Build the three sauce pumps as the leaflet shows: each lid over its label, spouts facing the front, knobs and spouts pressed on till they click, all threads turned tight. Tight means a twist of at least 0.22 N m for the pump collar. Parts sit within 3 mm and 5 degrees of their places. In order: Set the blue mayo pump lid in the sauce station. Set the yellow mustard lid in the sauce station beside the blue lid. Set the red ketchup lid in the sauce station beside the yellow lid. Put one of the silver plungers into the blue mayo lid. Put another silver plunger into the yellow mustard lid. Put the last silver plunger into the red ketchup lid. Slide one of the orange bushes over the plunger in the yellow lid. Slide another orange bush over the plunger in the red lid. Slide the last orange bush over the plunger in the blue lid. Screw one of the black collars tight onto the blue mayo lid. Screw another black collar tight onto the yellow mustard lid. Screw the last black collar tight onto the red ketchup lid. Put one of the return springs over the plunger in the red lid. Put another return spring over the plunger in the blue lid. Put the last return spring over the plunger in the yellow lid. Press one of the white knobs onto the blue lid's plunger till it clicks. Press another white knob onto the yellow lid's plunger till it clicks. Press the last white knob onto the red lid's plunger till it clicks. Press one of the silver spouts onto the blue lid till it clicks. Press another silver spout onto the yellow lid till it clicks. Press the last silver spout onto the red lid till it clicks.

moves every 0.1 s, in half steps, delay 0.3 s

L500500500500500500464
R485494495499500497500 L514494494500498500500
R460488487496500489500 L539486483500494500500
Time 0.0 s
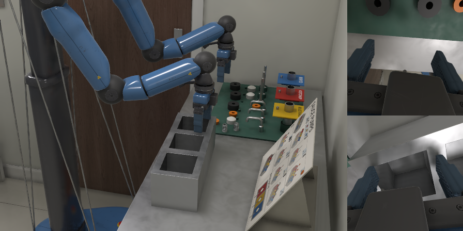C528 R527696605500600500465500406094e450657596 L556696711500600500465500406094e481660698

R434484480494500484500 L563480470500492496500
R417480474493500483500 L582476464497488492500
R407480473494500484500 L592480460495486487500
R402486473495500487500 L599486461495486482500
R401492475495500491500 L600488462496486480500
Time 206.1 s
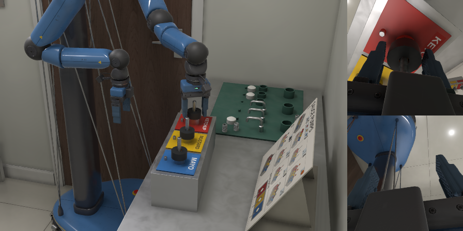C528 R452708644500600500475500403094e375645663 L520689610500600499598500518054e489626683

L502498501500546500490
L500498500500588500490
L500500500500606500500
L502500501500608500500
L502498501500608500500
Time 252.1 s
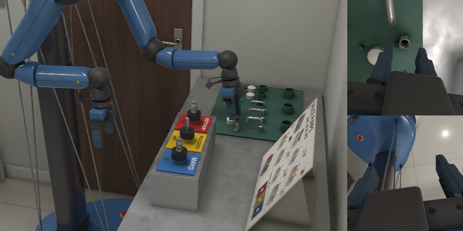C528 R440708600500600500475500403094e363645619 L563712650518598490451500413038e481659692

L509534495
L512546494
L509546495
L505534498501500498462
L503516499
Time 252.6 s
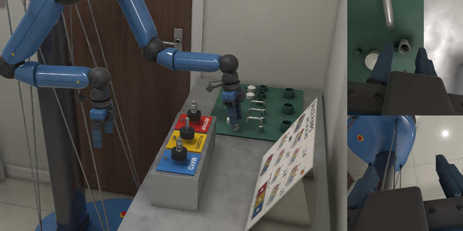C528 R440708600500600500475500403094e363645619 L564716649518598490451500413038e482658692

L503504499
hold
hold
hold
hold
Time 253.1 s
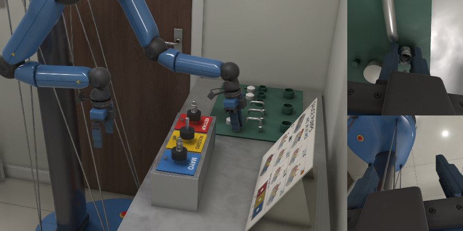C528 R440708600500600500475500403094e363645619 L566723649518598490451500413019e484657691

hold
L497484496497500501500
L495466496
L490446489499500502500
L483434476
L472430458501502503500
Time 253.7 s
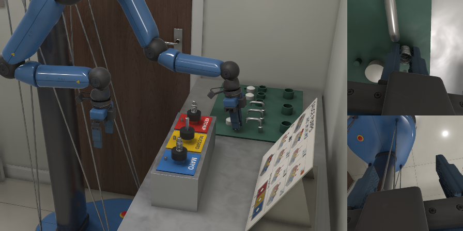C528 R440708600500600500475500403094e363645619 L565721648518598489450500413019e484657691

L460430441503506504500
L453434431503506504500
L449440427501506503500
L448444424499506502500
L448444424500506500500
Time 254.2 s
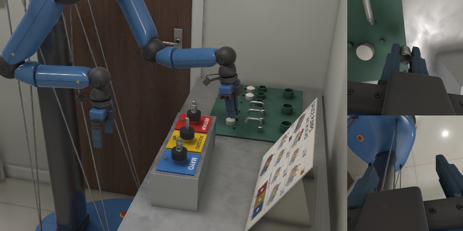C528 R440708600500600500475500403094e363645619 L558703638517598490448500414019e482657688

L449444427498506499500
L447446426498508499500
L446450423498508499500
L445452420498506499500
L445454420498508499500
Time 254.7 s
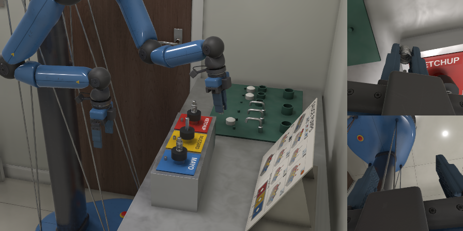C528 R440708600500600500475500403094e363645619 L543687617516598489444500417019e480655678

L443454419498508499500
L444450422498508499500
L446446428500508500500
L448442433500508500500
L452444439500506500500
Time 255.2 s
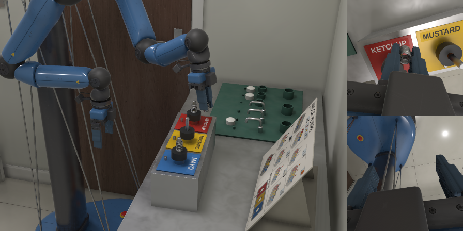C528 R440708600500600500475500403094e363645619 L528674595516598486438499422019e478650666

L461466452499506502500
L472496466499504502500
L485524484500502500500
L494538495
L500528500
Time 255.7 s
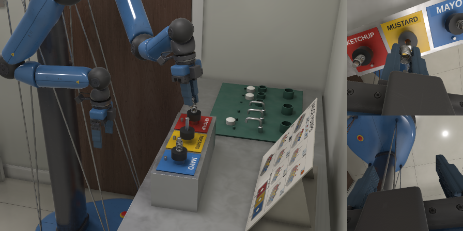C528 R440708600500600500475500403094e363645619 L516662580515598486433500426019e475641652

hold
hold
hold
hold
L499504502500502500500
L497512501
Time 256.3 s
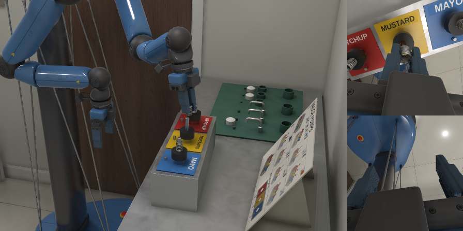C528 R440708600500600500475500403094e363645619 L514668578515598485433500426019e474642653

L499518502
L499522502
L500532500
L500544500
L499566502
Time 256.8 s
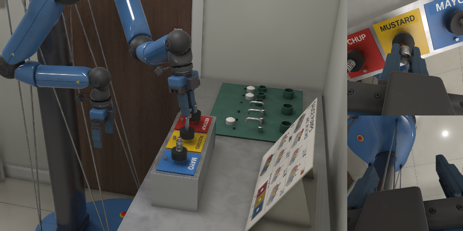C528 R440708600500600500475500403094e363645619 L513671578515598485432500427019e473643654

L499580502
L497578505
L508506493502500501500
hold
hold
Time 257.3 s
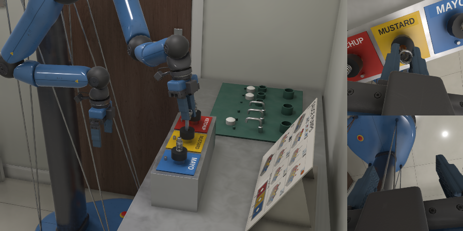C528 R439708601500600499475499403094e363645619 L513676577517597483432499427020e473644655

hold
hold
L500484500498500499500
L501472498
L502470496
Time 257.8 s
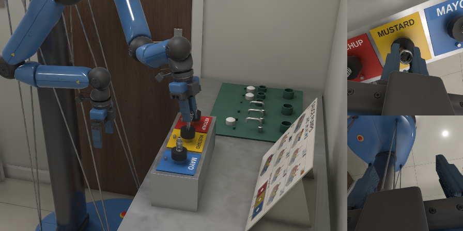C528 R440708600500600500475500403094e363645619 L515675576517597484432500427019e473644654

L501476498
L500484500
hold
L499498502
hold
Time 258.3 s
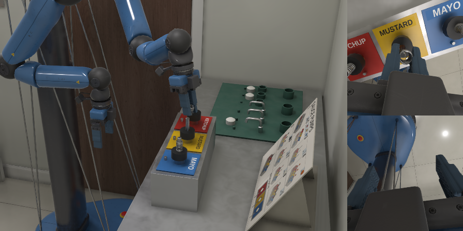C528 R440708600500600500475500403094e363645619 L515669576517597483432499427019e473642653

L500500500500502500500
L500502500497508496500
L497502501496516494500
L496502503493524492500
L496502503489530490500
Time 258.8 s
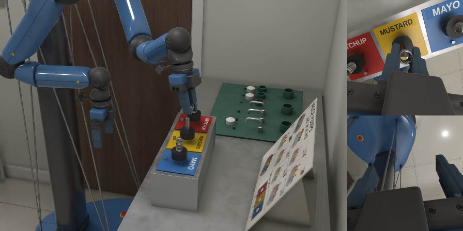C528 R440708600500600500475500403094e363645619 L515668576518597483431499428019e473642653

L496502503486532491500
L496504503488532492500
L497504501487532494500
L496502500487532494500
L496504503487532494500
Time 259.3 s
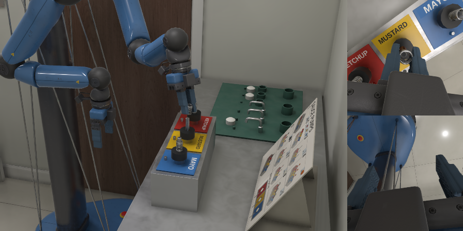C528 R440708600500600500475500403094e363645619 L514669577519593469415500448019e471648659

L496504503487530496500
L497502501488524497500
L499502502492516498500
L499500502496508500500
hold
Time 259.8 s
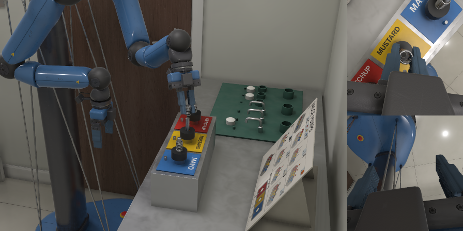C528 R440708600500600500475500403094e363645619 L513670577512588453403500475019e471653667

hold
L499510497500502500500
L499518497
L500520500
L502520501
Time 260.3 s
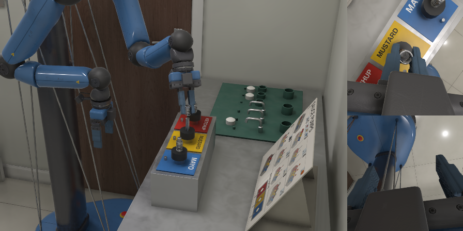C528 R440708600500600500475500403094e363645619 L513670577510586450402500480019e471654669

L500528500
L500536500
L500540500
L499538502
L499522502
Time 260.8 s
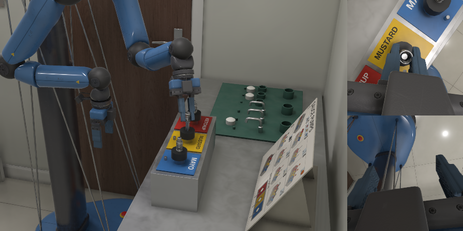C528 R440708600500600500475500403094e363645619 L513676577509586450402500481019e470655670

hold
hold
L500500500502500501515
hold
hold
L500498500
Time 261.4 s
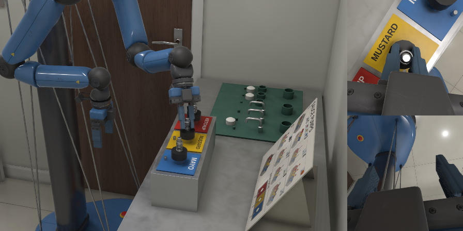C528 R440708600500600500475500403094e363645619 L513684577510586450402500481019e469656672

L501494498
L501472498
R500500500 L500446500501500498522
L499422502
L503412504500498500500
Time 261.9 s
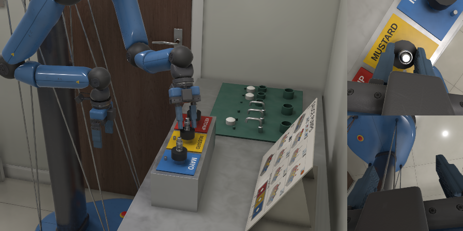C528 R440708600500600500475500403094e363645619 L513683577509587451402500481034e469656672

L514428518500492500500
L525458536502484501500
L538490556502474501500
L547514569502468501500
L550528575502466501500
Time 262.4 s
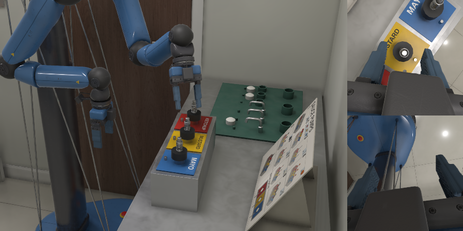C528 R440708600500600500475500403094e363645619 L513666578511586451402500479056e472653667

L549534574504466502500
L545534573504466502500
L543532572502466501500
L541530571502464501500
L539530572504464502500
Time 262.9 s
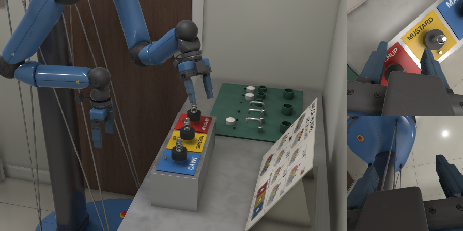C528 R440708600500600500475500403094e363645619 L526668597523588458413500451056e472657677

L537530571504466502500
L537532571502466501500
L536534573502464501500
L532536573501466503500
L532540573501466503500
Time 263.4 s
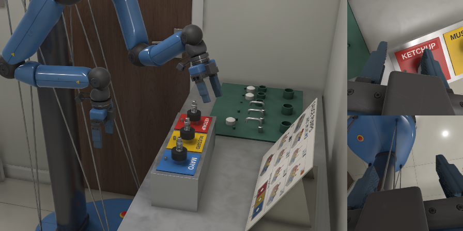C528 R440708600500600500475500403094e363645619 L537676615533589468431500427056e469661686

L531544575502466501500
L526548579504464502500
L525548578501464503500
L524554580501466503500
L522560579501468503500
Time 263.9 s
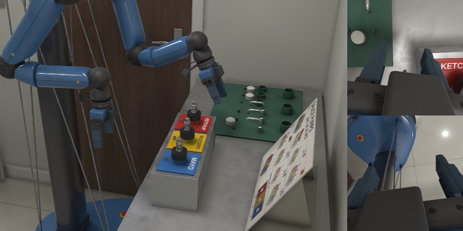C528 R440708600500600500475500403094e363645619 L547687637540590483462500408056e466664694

L523568571502470501500
L527570560502476501500
L524562538500484500500
L519546516500492500500
L509524504
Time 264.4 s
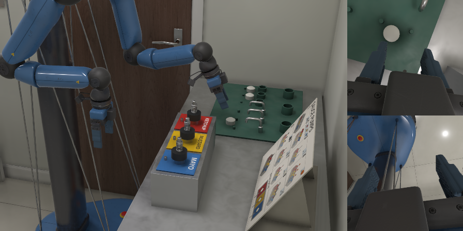C528 R440708600500600500475500403094e363645619 L554703659541591497493500400056e462665701

hold
hold
hold
hold
hold
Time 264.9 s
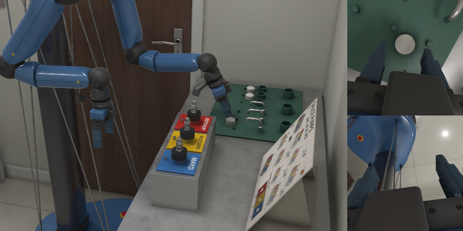C528 R440708600500600500475500403094e363645619 L558714664541591500500500400056e463665701

L510522498
L517542497
L518544500
L517536502500500500460
L511522501500500500460
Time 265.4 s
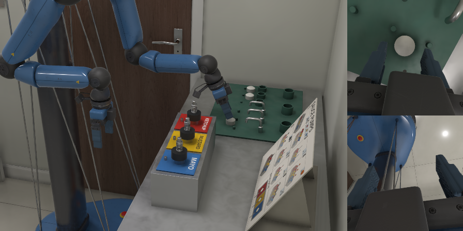C528 R440708600500600500475500403094e363645619 L559717664541591500500500400056e464665701

L504508500498500499460
L500502500498500499460
L498500499500500500462
hold
hold
